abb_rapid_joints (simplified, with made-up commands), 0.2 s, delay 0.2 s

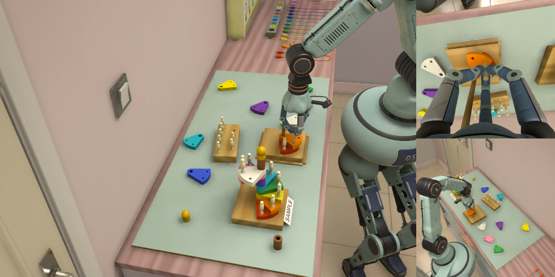R joints 97 20 116 15 46 -36, -66 -427 119, 1 0 -100, 32 -95 0, 6, tips 0 -11 146, 9 5 146, -9 5 146. Torso joints 205. Base. Camera 905 -1017 978, -75 23 -62, 34 94 -7
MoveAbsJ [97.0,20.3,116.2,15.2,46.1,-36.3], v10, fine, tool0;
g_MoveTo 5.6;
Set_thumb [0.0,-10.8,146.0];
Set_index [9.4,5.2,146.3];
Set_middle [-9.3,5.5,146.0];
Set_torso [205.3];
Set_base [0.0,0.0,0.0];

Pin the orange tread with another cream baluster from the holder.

MoveAbsJ [96.6,22.2,116.9,15.9,43.5,-36.9], v50, fine, tool0;
g_MoveTo 0.0;
Set_thumb [0.0,3.3,137.8];
Set_index [-7.7,-5.7,134.3];
Set_middle [6.8,-5.6,134.9];
Set_base [0.2,-0.1,0.0];
